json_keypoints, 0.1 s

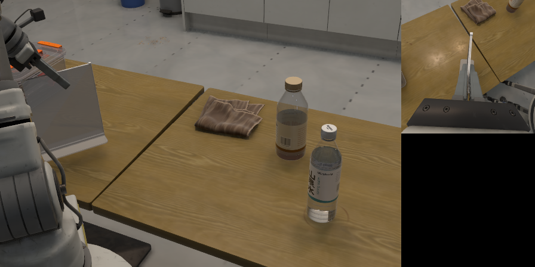R 116 522 216, 56 9 -82, 15 -99 0, 4. Camera 110 -642 801, 23 80 -56, 95 -31 -6
{"arm": {"points": [48.4, 512.1, 314.7, 113.8, 534.3, 215.8, 117.5, 510.4, 215.9]}}

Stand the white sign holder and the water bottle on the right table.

{"arm": {"points": [35.0, 518.7, 292.9, 100.1, 540.2, 193.9, 103.5, 520.3, 193.9]}}
